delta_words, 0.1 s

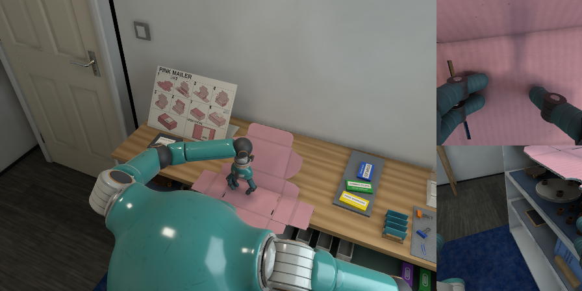R 51 1097 719, -68 37 64, 69 1 72, 126, tips 0 -75 145, 12 73 147, -12 74 147. L 81 1051 955, 2 100 7, 81 2 -58, 41, tips 0 28 144, 12 -28 147, -12 -32 146. Base. Camera 1890, -1 65 76, 100 1 0

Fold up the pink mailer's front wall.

R right 7 up 1 away 18 tipaway 0t500500500i500500500m500500500 L left 2 down 11 away 1 tipaway 0 open 1t500502501i500500500m500504501 B500500500
